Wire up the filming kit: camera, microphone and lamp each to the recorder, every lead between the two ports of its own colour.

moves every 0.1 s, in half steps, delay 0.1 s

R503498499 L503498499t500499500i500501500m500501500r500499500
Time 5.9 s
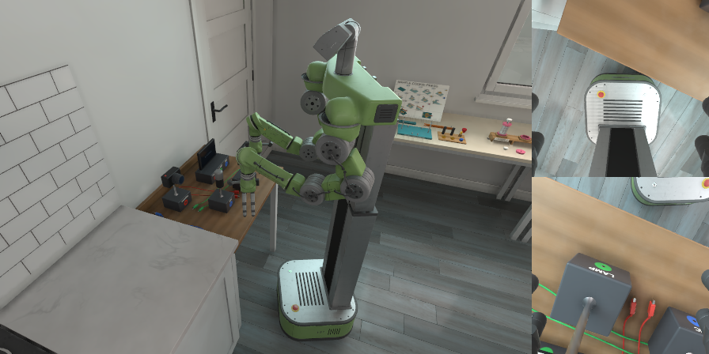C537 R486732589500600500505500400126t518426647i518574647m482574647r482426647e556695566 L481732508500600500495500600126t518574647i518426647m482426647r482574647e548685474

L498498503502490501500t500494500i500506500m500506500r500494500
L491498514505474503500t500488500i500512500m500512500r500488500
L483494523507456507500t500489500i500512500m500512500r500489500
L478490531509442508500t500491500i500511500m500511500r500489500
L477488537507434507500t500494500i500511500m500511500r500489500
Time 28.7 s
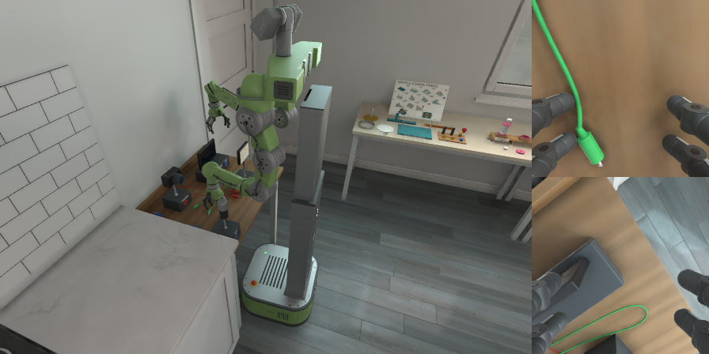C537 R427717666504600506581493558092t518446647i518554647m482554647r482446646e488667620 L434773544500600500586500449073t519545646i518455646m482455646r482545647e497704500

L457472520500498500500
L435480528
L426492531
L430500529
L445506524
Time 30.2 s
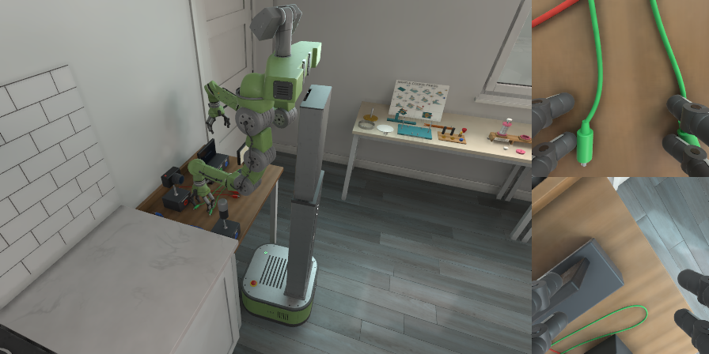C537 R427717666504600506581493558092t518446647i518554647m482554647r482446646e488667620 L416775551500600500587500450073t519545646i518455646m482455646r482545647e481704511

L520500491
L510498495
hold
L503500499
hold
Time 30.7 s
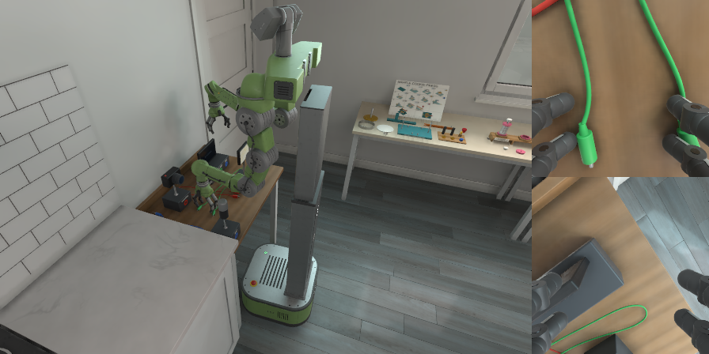C537 R427717666504600506581493558092t518446647i518554647m482554647r482446646e488667620 L420775550500600500587500450073t519545646i518455646m482455646r482545647e484704508

hold
L500488500t500497497i500503498m500503498r500497498
L497476501t500493491i500509490m500509490r500492490
L497476501501498498500t500489487i500512484m500512484r500488484
L497480501504494498500t500488490i500507496m500507496r500493496
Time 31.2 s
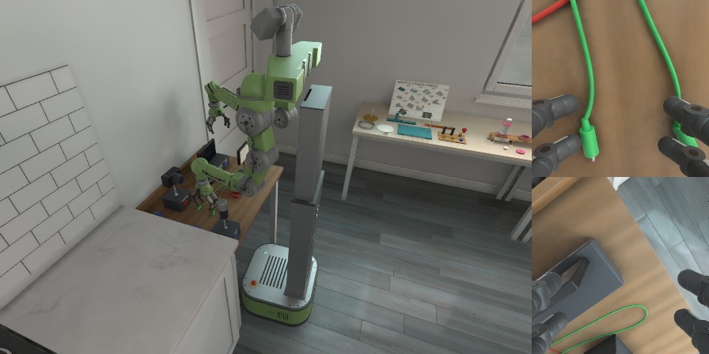C537 R428717666504600506581493558092t518446647i518554647m482554647r482446646e488667620 L420772550500600500587500450065t519541643i518460643m482459643r482541644e484704508

L487480506507488497500t500486497i500517497m500517497r500483497
L476478511507484497500t500503502i500501496m500501496r500498496
L472482515505484496500t500506500r500501494
L474490515504488498500t500505496i500494496m500494496
L483496508503494499500t500499495
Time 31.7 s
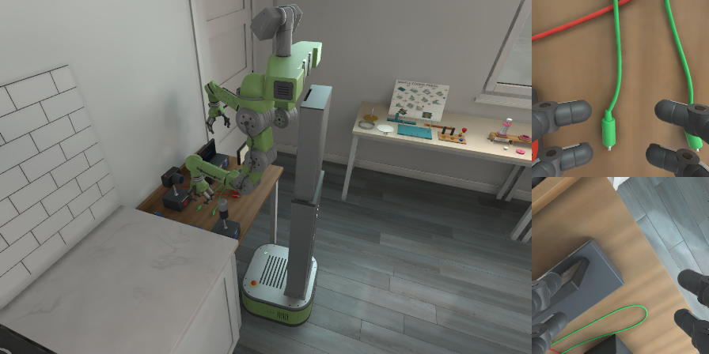C537 R427717666504600506581493558092t518446647i518554647m482554647r482446646e488667620 L414767553503600505592499461047t519533635i518470631m482470631r482530632e480703511

hold
hold
hold
L499512497t500495500i500506500m500505500r500495500
L498526496500498500500t500490500i500512500m500511500r500489500
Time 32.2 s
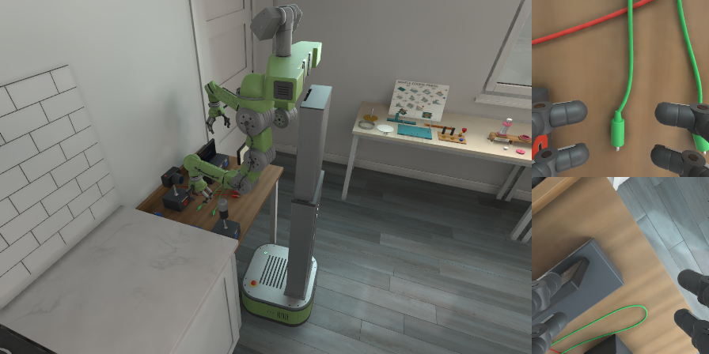C537 R428717666504600506581493558092t518446647i518554647m482554647r482446646e488667620 L413767554503600506593500462047t519531631i518469631m482468631r482532631e478703512

L498536496t500493500m500511500
L498538496502498501500i500505500m500505500r500494500
L499536497t500499500i500503500m500504500r500496500
L503528499t500499500
L503520499t500497500
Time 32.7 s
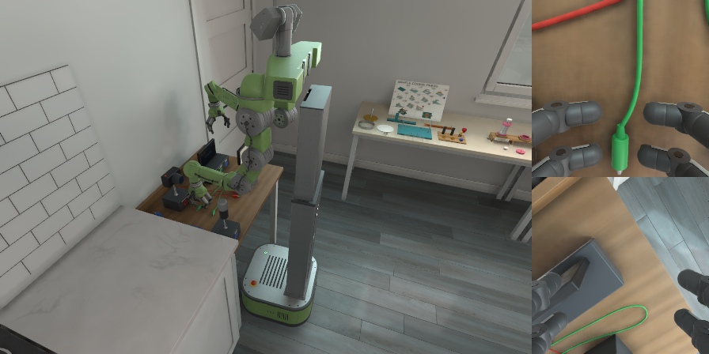C537 R427717666504600506581493558092t518446647i518554647m482554647r482446646e488667620 L412777553503600506593499464027t519523631i518480631m482479631r482521631e477704512

L501516498t500500499i500503499m500503499r500497499
L501510498t500496498i500507497m500507497r500493497
Lt500499500i500501499m500501500r500499500
Lt500498501i500498501m500497502r500502502
Lt500500501m500495502r500505502
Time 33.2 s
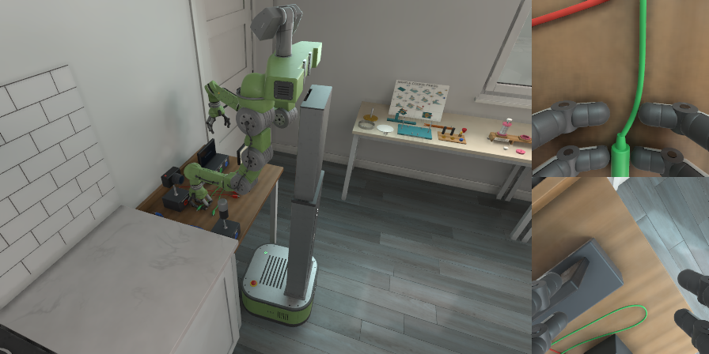C537 R428717666504600506581493558092t518446647i518554647m482554647r482446646e488667620 L412780554502600506593500464020t519520630i518484629m482485629r482516629e477704512

Lt500498500i500502501m500500502r500500502
Lt500494500i500505500m500503502r500497502
hold
Lt500495500i500505500m500504501r500496501
Lt500496500i500505500m500504501r500496501
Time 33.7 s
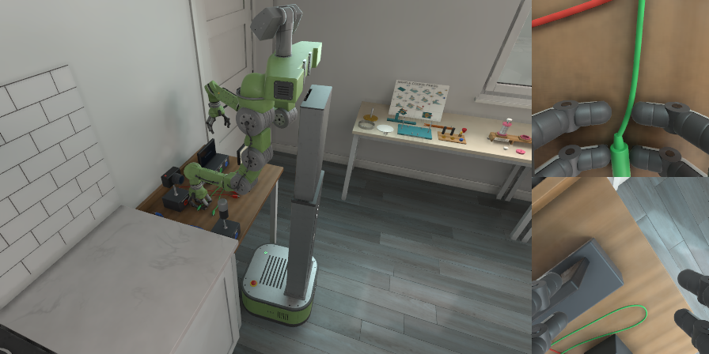C537 R428717666504600506581493558092t518446647i518554647m482554647r482446646e488667620 L412779554502600506593500464012t519514631i518486630m482486630r482514630e476704512

Li500505500m500499501r500501501
Lt500497500i500505500
Lt500496500i500505500
Lt500496500i500505500r500501501
Lt500496500i500505500m500499501
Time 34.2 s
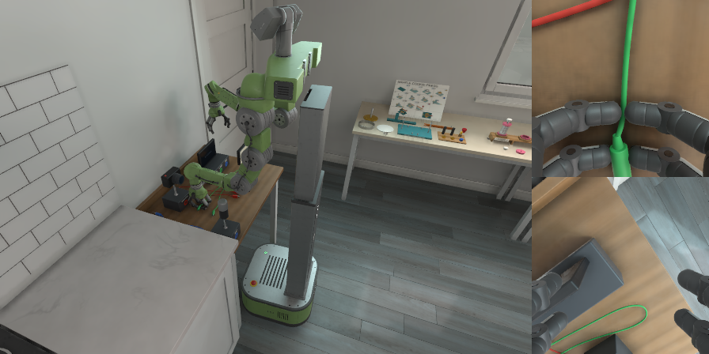C537 R428717666504600506581493558092t518446647i518554647m482554647r482446646e488667620 L412779554502600506593500464001t519510631i518493631m482486630r482514630e476704512

Lt500495499i500506499
Li500506499
Lt500496497i500507496m500504499r500496499
Lt500493494i500512491m500510495r500490495
Lt500490492i500516488m500515492r500486492
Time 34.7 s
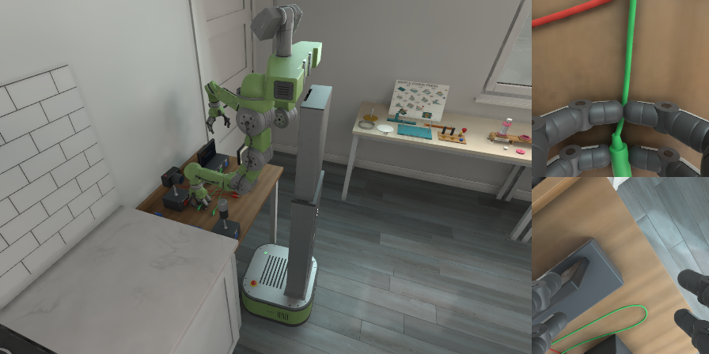C537 R428717666504600506581493558092t518446647i518554647m482554647r482446646e488667620 L412779554502600506593500464000t519509632i518494632m482486630r482513630e477704512

Lm500514493r500487493
L504500498
L504494498
L502486497
L501476498
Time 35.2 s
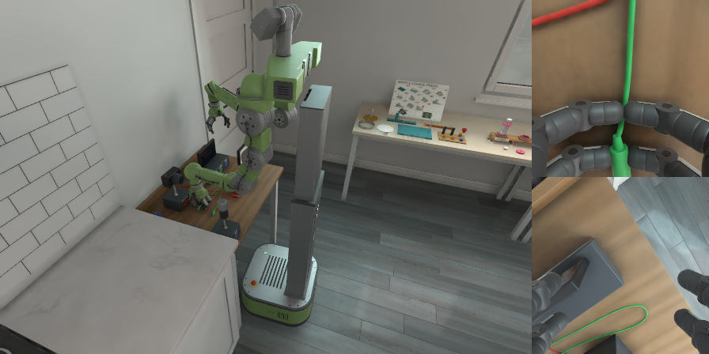C537 R427717666504600506581493558092t518446647i518554647m482554647r482446646e488667620 L412779554503600506593500464000t519509631i518495631m482488629r482512629e477704512

L501468498
L501466498
L501468498
L503482499
hold
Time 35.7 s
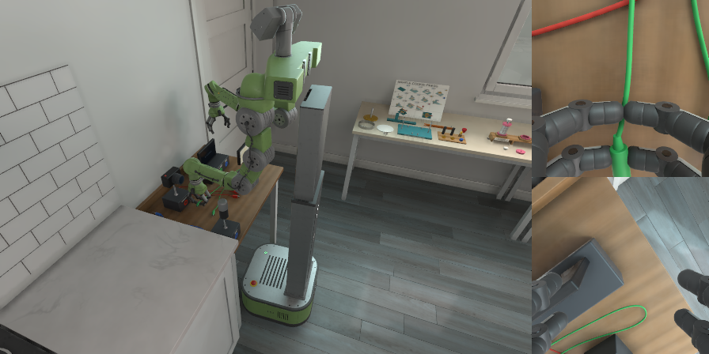C537 R428717666504600506581493558092t518446647i518554647m482554647r482446646e488667620 L412771553503600507593500464000t519509631i518495631m482488629r482512629e478703512

hold
hold
hold
R493504500498496503500t500506500i500495500m500495500r500506500 L511492512500512500500t500484488i500523481m500520487r500480487
R481510504496492507500 L524484529502526501500t500478482i500530471m500528478r500472478
R462522512492484509500i500495500m500495500 L536478548503540499500i500531471m500529478r500471478
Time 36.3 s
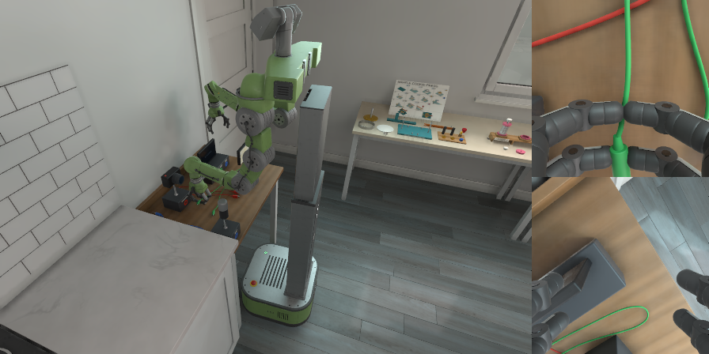C537 R426718666503600505580495560087t518449647i518552647m482552647r482448646e488667620 L414770556503600506591500458000t519508631i518495631m482488629r482512629e478703512

R444536517489476514500i500495500m500495500r500505500 L545476564503552499500t499478482i500531471
R431556520487466520500i500495500m500495500 L547480572506558499500
R427576518490456524500t500501500 L547486572507560497500
R441588500497448524500t500503500 L544488573506558494500
R458592481503446518500t500501500i500496500m500496500r500504500 L543488574504558493500
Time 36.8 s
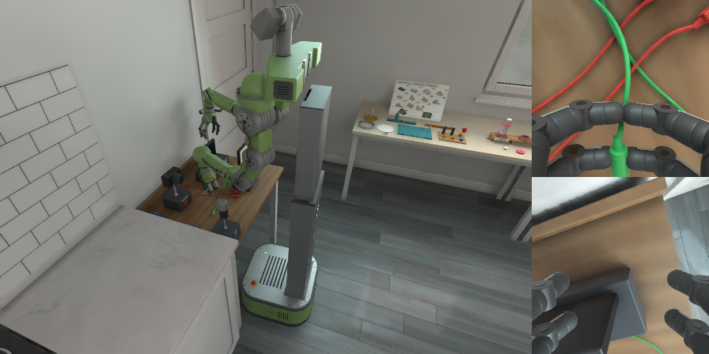C537 R409733670489599494557512581078t518452647i518546647m482546647r482454646e479670628 L425765574507599507559502419000t518508631i518495631m482488628r482511628e478702516

R465594466504442509500t500509500i500485499m500485499r500515499 L543492574504558493500
R466590464503440502500t500499500i500499500m500499500r500501500 L543494574505558492500
R473580469501448498500t500501500i500504500m500504500r500496500 L541496578504558490500
R480566476501462498500t500498500 L536498582503556492500
R491546485501476498500 L533500587502556489500
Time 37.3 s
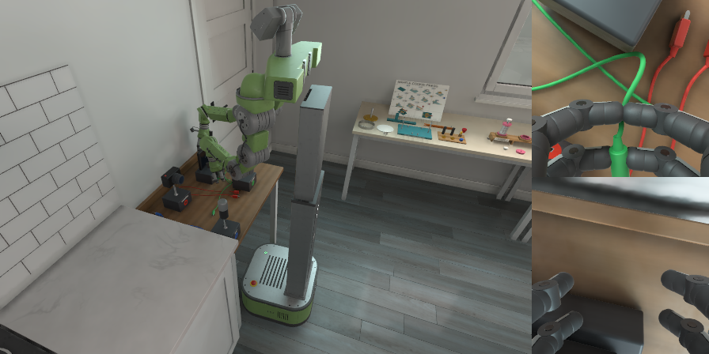C537 R400757663490599488511513599071t518455647i518542647m482542647r482457646e470673630 L436764596518598503508502400000t518508631i518495631m482488628r482511628e472698530

R502528489 L530504587503556488500
R504510493502496501500 L532516581508550498500
L534530571514544509500
L528536549518530521500
R503496495 L518536532521518527500
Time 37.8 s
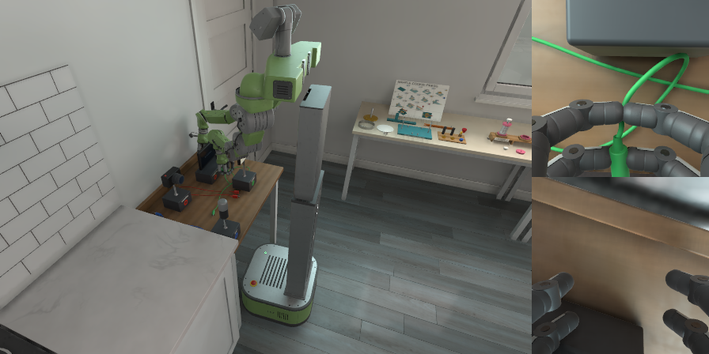C537 R399762661491599488503512599073t518455647i518544647m482544647r482455646e467673631 L444769618519598499461506408000t518508631i518495631m482488628r482511628e466687551

L505528515516508520500
L493512507510502511500
L492504502
hold
hold
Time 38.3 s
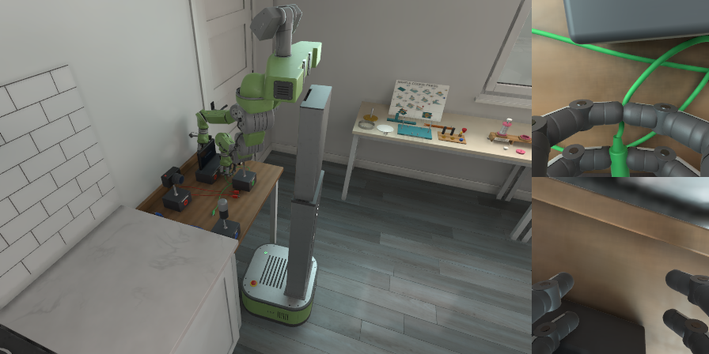C537 R399762661491599488503512599073t518455647i518544647m482544647r482455646e467673631 L444774622507600507455509411000t518508631i518495631m482488628r482511628e471690550

hold
hold
hold
L502500494
R502496497
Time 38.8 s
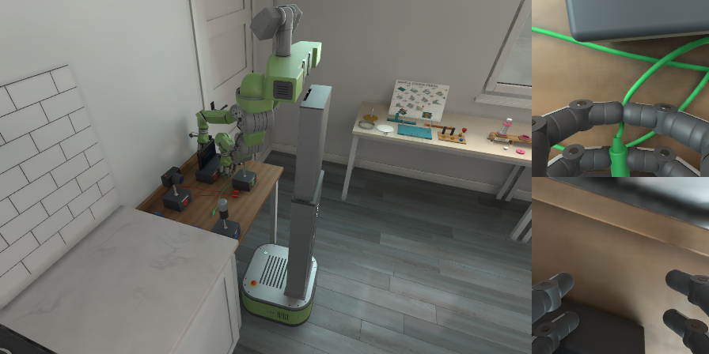C537 R399762661491599488503512599073t518455647i518544647m482544647r482455646e467673631 L444774622506600507455509411000t518508631i518495631m482488628r482511628e471690550

hold
hold
R508502498 L498500503500498500500
R514508500500502500500 L495500508500496500500
R516510501 L492498509502496501500
R514510500 L491498504
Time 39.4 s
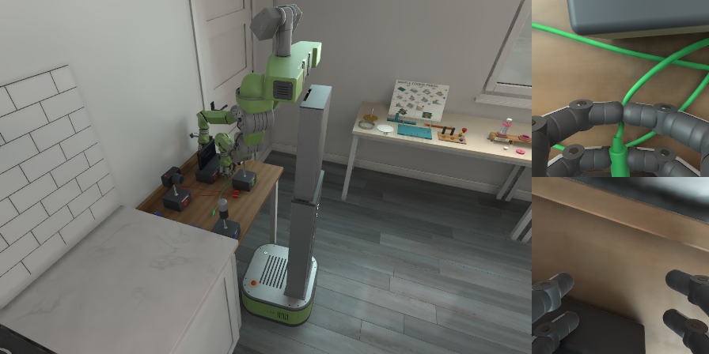C537 R400763661491599488503512599073t518455647i518544647m482544647r482455646e468674631 L444774623506600507456509411000t518508631i518495631m482488628r482511628e470689551

R513506499 L493498500
R510504495 L494496498
R510504495498500499500 L494496498
R510504495 L493498500
R513506494r500499501 L493498503
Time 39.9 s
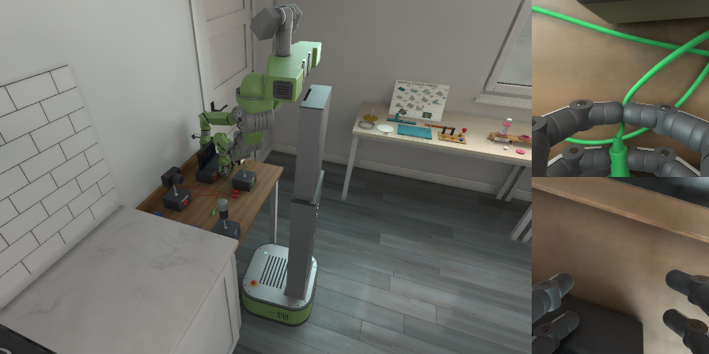C537 R402765662491599488504513599073t518455647i518544647m482544647r482456646e469675631 L441774624506600507457509410000t518508631i518495631m482488628r482511628e469688552

R514508492 L491494504
R514510492 L490494501
R517512492 L489494503
R518516490 L489492503
R520518491 L489492503
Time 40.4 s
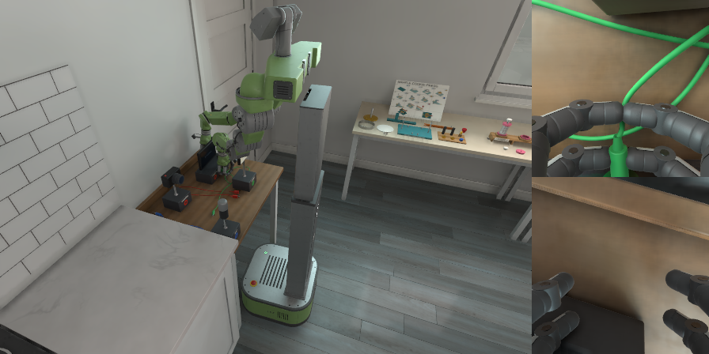C537 R403765662491599487505513599073t518455647i518544647m482544647r482456647e470675631 L440774625506600507457509410000t518508631i518495631m482488628r482511628e467686554

hold
L492494502m500529478
Rr500499500
hold
R518516490 Lm500529479r500473480
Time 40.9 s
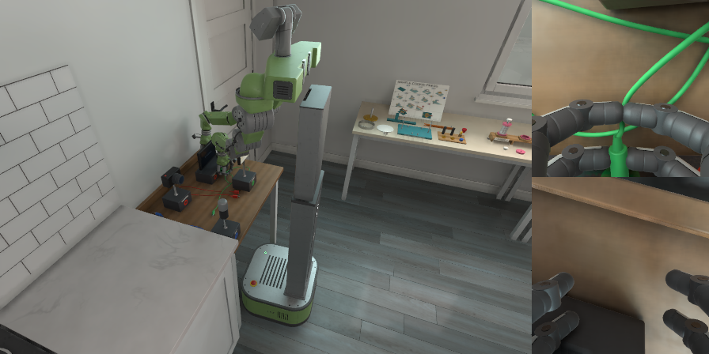C537 R403765662491599486506514599073t518455647i518544647m482544647r482456647e469675631 L439774625506600507457509410000t518508631i518495631m482488628r482511628e467686555

R514512490 L496494500t500488490i500520483m500519488r500482489
R508506491r500498500 L497496498t500509500i500494499m500498501r500504502
R503502495 L499496497t500525503i500473503m500480505r500521505
R498496496 L500498496t500527503i500468503m500477504r500525505
R497486498502500501500r500497500 Lm500479504r500522504
R497472501500506500500 L503500495t500506501i500489501m500491501r500509501
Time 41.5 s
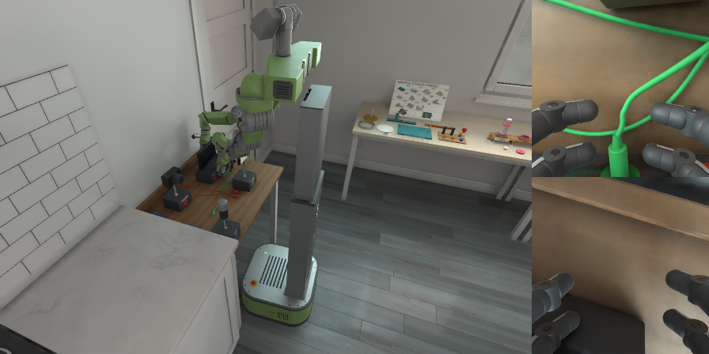C537 R402765661492599486505514599073t518455647i518544647m482544647r482456647e468674631 L439774625506600508457509410036t518529633i518476633m482474633r482526633e467686554

R503446511496524500500r500499500 Lm500498500r500502500
R509422515489540498500r500501500 Lr500499500
R518402513486550496500 L505494496i500501500m500501500
R521388504488554493500e521470501 L505488496e500502500
R515380484492544486500 L505478496
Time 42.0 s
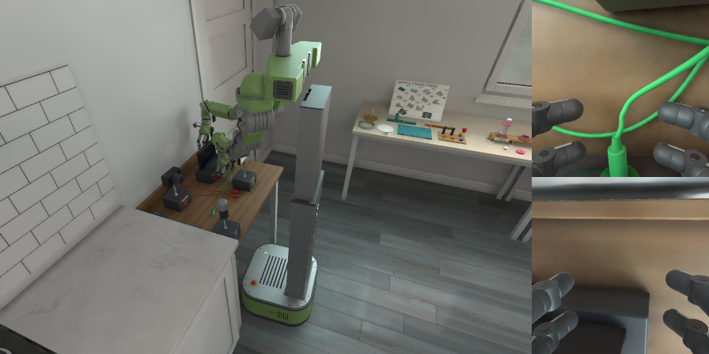C537 R404746665489598482537521591073t518455647i518545647m482545647r482454647e473672631 L440774624506600508457509410053t518534634i518465634m482465634r482535634e468687553

R504378460496530481500 L503470495
R492380445495528478500 L504470490499500497500
R487390438492530479500 L502472482499502494500
R487410438490528482500 L499468457497504486500
R492434445491522487500 L496464427492508476500
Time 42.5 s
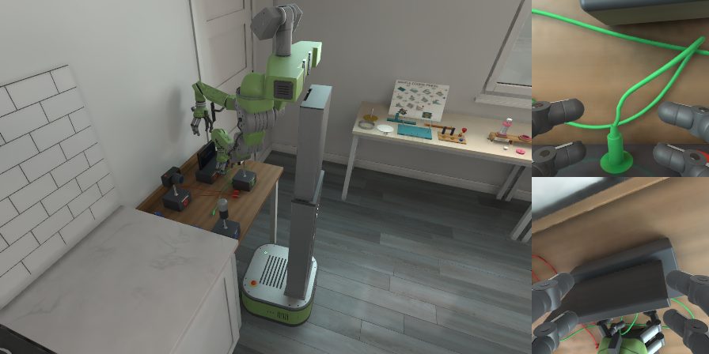C537 R404715653498598479566517573073t518455647i518545647m482545646r482455647e472660627 L440767622509599507456510411053t518534634i518466634m482466634r482534634e469689550

R495456459494514491500 L493464399488514471500
R500472474496508495500 L490464380485518474500
R501486487498504496500 L487454378487520499500
L485440384491522522500
L483438388501524532500
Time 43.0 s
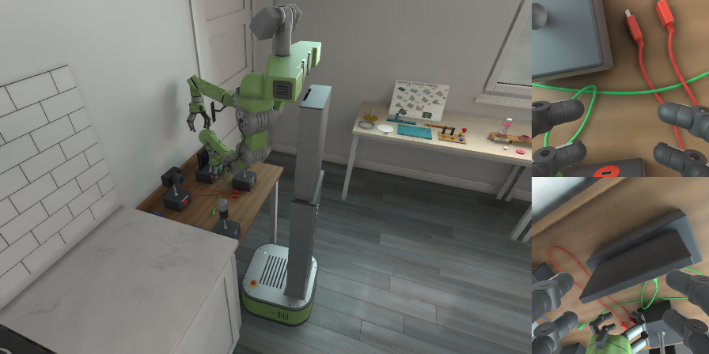C537 R402707646502597475574515565073t518455647i518545646m482545647r482455647e470654625 L438755593521598495445508417053t518535634i518466634m482466634r482534634e469694535

L479444387510524530500
L480454400511520524500
L482462420512516519500
L485474445508510514500
L491486469504506509500
